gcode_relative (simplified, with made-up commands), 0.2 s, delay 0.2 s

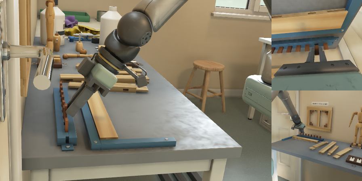R 736 169 836, 58 0 -82, 0 100 0, 15. Camera 799 856 1121, -27 -91 -32, -96 26 9

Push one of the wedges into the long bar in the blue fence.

G91 G1 X-13.4 Y-0.3 Z2.4 A9.8 B-0.6 C-12.3 S0.0
